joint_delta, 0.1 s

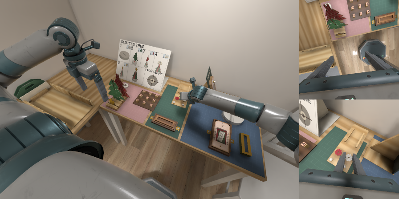R joints 74 9 -100 83 -138 54 63, 719 112 37, 52 29 -80, 48 -88 0, 27. L joints -14 80 34 139 99 -110 47, 325 461 262, 0 0 -100, 0 -100 0, 128. Torso joints 750. Base. Camera 122 43 669, 56 33 -76, 51 -86 0

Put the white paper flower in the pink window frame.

R519517510538511528509497 B500500500
